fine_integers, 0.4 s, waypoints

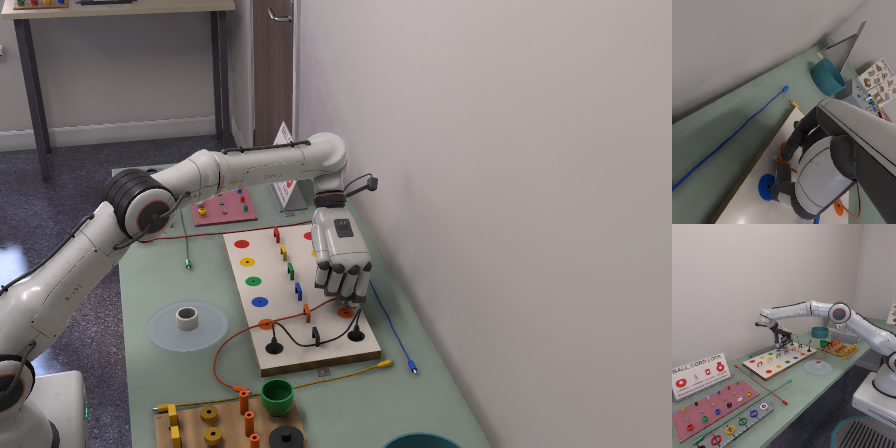R 698 164 27, -15 -2 -99, 15 -99 0, 0, tips 24 53 154, 26 79 156, 9 62 92, -14 59 82, -30 58 75. Base. Camera 306 -1035 1002, 25 81 -53, 96 -28 4
69846,16420,2667,31141,2289,-2335,0,2373,5287,15399,2615,7944,15607,928,6169,9198,-1373,5856,8222,-3045,5846,7452,0,0,0

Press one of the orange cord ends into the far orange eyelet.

75870,20331,2200,30799,5286,-1222,0,2580,6289,14995,2797,7041,15200,929,6404,8887,-1490,6084,7920,-3040,5920,7244,-1,21,-1
